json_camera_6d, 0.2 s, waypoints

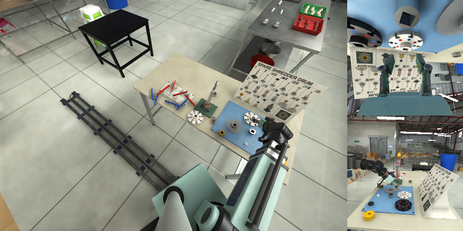R 575 36 786, 22 -19 96, -95 -25 17, 54. Base. Camera 783, 0 -49 -87
{"arm": {"position": [0.575, 0.036, 0.786], "rotation": [-0.210, 0.948, 0.239, -0.952, -0.254, 0.171], "gripper": 0.054}, "base": [0.000, 0.000, 0.000]}

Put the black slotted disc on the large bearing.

{"arm": {"position": [0.685, 0.060, 0.767], "rotation": [-0.499, 0.825, 0.266, -0.759, -0.564, 0.325], "gripper": 0.054}, "base": [0.000, 0.000, 0.000]}
